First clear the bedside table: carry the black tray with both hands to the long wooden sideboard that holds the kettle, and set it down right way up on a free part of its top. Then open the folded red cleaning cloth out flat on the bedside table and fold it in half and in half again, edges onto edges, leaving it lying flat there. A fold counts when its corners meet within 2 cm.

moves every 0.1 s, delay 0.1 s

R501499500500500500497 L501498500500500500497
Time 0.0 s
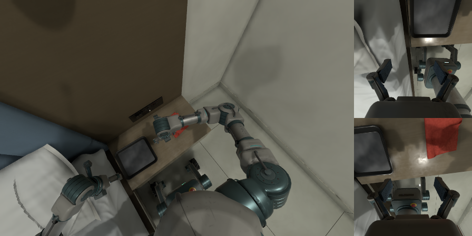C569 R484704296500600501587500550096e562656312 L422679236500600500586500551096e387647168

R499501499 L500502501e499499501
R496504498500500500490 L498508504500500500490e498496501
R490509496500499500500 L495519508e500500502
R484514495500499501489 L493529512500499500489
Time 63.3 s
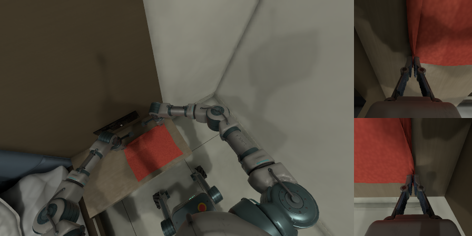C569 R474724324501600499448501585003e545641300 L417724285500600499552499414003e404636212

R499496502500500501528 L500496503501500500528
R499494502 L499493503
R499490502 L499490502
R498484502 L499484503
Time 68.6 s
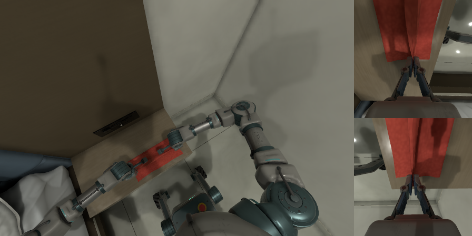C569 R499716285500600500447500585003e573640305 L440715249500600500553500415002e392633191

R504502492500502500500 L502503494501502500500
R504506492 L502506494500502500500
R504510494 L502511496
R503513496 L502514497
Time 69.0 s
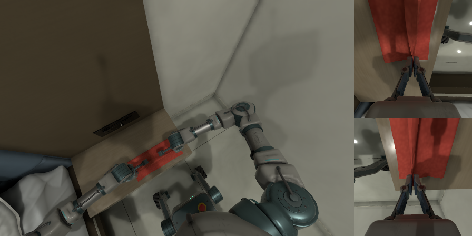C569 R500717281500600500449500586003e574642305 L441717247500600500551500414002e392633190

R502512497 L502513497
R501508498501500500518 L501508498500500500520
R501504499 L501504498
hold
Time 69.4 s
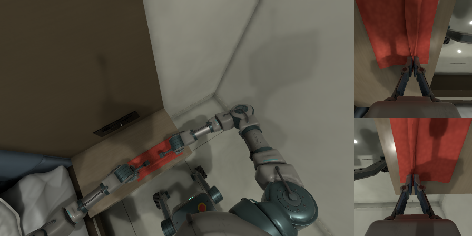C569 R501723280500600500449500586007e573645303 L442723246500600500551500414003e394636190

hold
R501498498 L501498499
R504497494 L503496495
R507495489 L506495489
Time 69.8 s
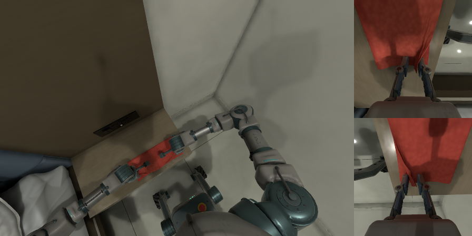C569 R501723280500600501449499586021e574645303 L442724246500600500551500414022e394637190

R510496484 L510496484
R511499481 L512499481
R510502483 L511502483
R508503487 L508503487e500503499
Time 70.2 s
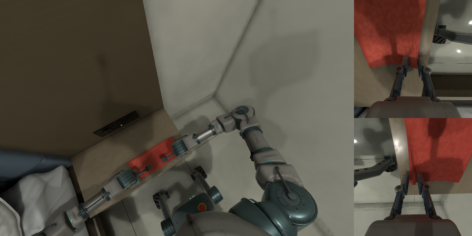C569 R505723274500600501449499586021e576646302 L445723239500600500551500414022e393637187

R505503492 L505503492e501501501
R503503496 L503503495
R501501498
R501499498 L501499499
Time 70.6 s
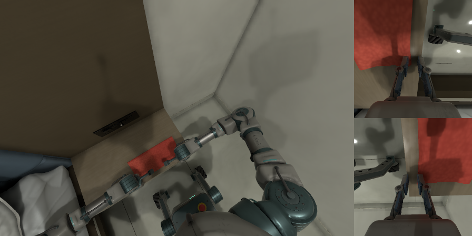C569 R507725270500600501449499586021e577648302 L448725236500600500551500414022e393639186

R500492499 L500493500
R500485501500501500508 L500485501500500500508
R497477506 L497477506
R494474511500500500500e497485509 L494475510
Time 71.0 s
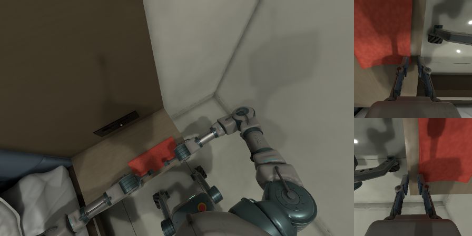C569 R507722270500600501449499586025e577647302 L448722236500600500551500414023e393637186

R495483508 L496483508
R499494503
L500498500
L500498500
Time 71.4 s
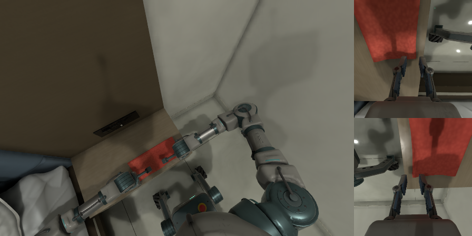C569 R505715273500600501449500586029e576643304 L446715238500600500551500414031e392634186

hold
hold
R500499500500502500500 L498498499
R500499501499505500500 L496497498
R500499503499510501500 L492496496
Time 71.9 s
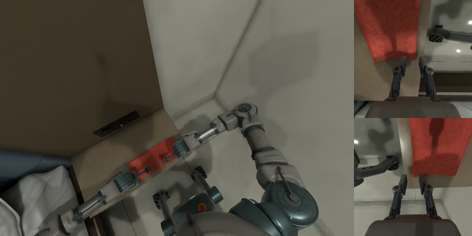C569 R505715273500600501450500587029e576643304 L446715238500600500551500414031e391633186

R500499504499514501500 L488495495
R499499505499516500500 L486494494
R499499505499517500500 L485494493
R499498505499517501500 L485494493
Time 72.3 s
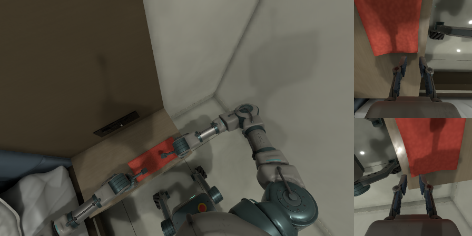C569 R505715275500600499468501595029e578644303 L441713236500600500551500414031e390631181

R499499505499517500500 L485493494
R499499505498517500500 L485493494
R500499504498517501500 L485494494e497491490
R500498505499517501500 L485494494
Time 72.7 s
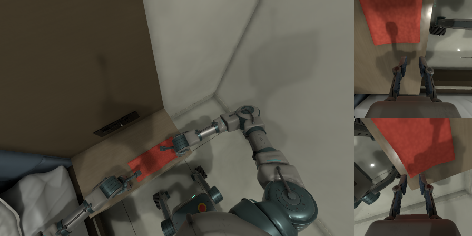C569 R504715277499600497494503600029e580646302 L434711234500600500551500414031e388628174

R499499505499517500500e502501499 L485494494
R499499505499517500500e501500499 L485494494
R499499505499517501500 L485494493
R499499505499517501500 L485493493
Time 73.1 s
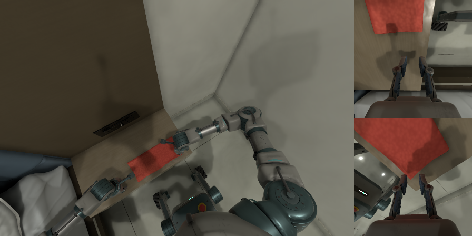C569 R504715280497600495520505598029e582647302 L427709231500600500551500414031e387624169

R499499505498517500500 L485493494
R499499506498518500500 L485494494
R499498506499518501503 L485494494
R500498505499517501500 L485493494
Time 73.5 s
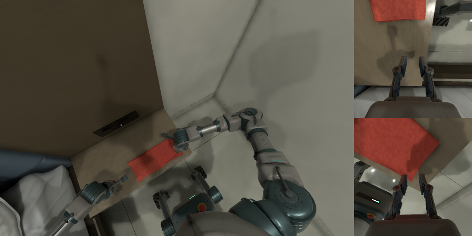C569 R503715282495600494546508589029e583648301 L420707229500600500551500414031e386621163

R500499505499517500500 L485493494
R499499505499517500500 L485494494
R499499505499517501500 L485494493
R500500505499517501500e502501500 L486493493
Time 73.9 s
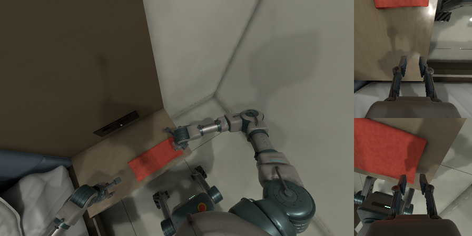C569 R502715285493600494567509573032e585650300 L413705226500600500551500414031e387619157

R499500505498516500500 L486494494
R499504504499513500500 L488495496
R500508503499510501500 L492495497
R500509501500505501500 L496496498
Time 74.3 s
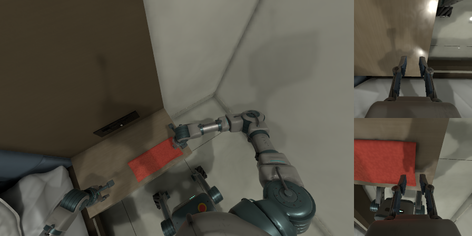C569 R502716287491599494583511555032e586651299 L407703224500600500551500414031e387617152

R501509500500502500500
hold
R501500500
hold
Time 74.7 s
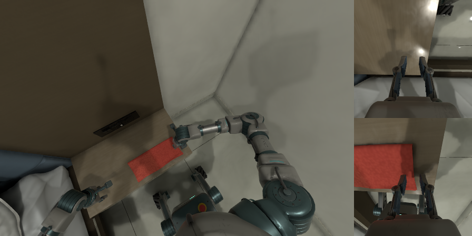C569 R502720287490599494586512550032e586653297 L405702223500600500551500414031e387616151

hold
R499502499
R497505498
R496507498
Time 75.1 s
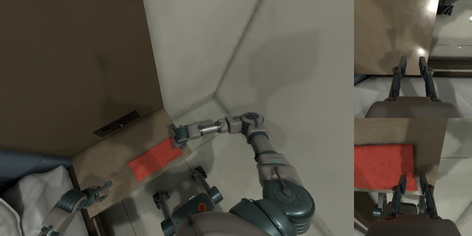C569 R502721287490599494585512551032e586653297 L405702223500600500551500414031e387616151

R496506499
R498503499
hold
hold
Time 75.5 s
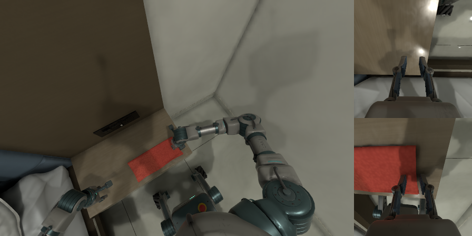C569 R500724287490599494585512551032e584654297 L405702223500600500551500414031e387616151

hold
R500500500
R500502500
R501503499
R501503499
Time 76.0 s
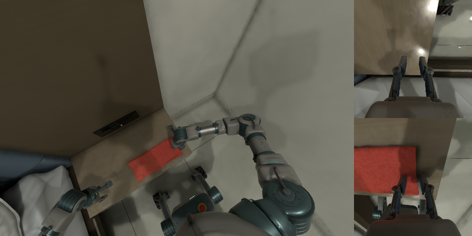C569 R500725287490599494585512551032e584655297 L405702223500600500551500414031e387616151

R501499500
hold
hold
hold
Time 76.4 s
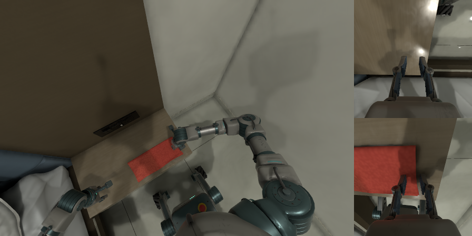C569 R500725287490599494585512551032e584655296 L405702223500600500551500414031e387616151

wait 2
R500499500500500500492
R499499499500500501500
R498499498500500502486
R499499498499500503500
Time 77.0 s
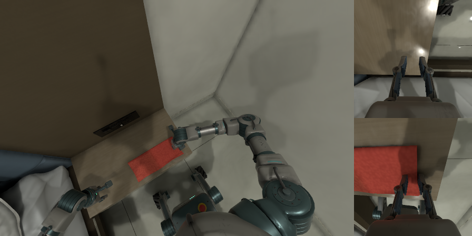C569 R500725286489599494585512551021e584655296 L405702223500600500551500414031e387616151

R499498498498500503491
R496498497499500502491
R495499496500500501494
R497498497500500500495
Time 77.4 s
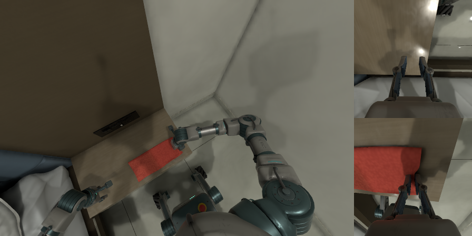C569 R498725285486599493585516550007e585656296 L405702223500600500551500414031e387616151

R500498499
hold
R501499500
R501499500500500500490
hold
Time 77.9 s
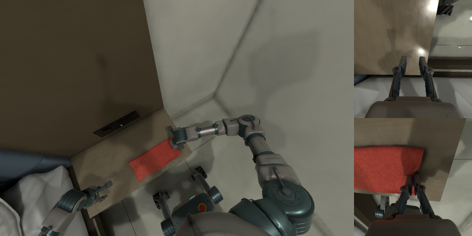C569 R498725285486599492585516550003e584656296 L405702223500600500551500414031e387616151

R500498500
R499495499501499499500
R496491497502498497500
R491484494504497494500
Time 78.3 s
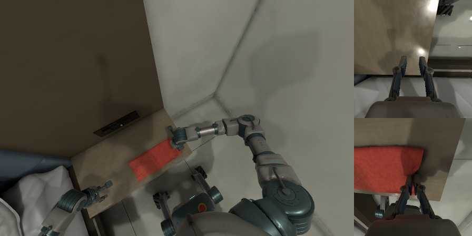C569 R498724285487599493585515551003e583656296 L405702223500600500551500414031e387616151

R487478491505496492500
R481474488504496493500
R476472484503497495500
R471471482502498497500e458494501
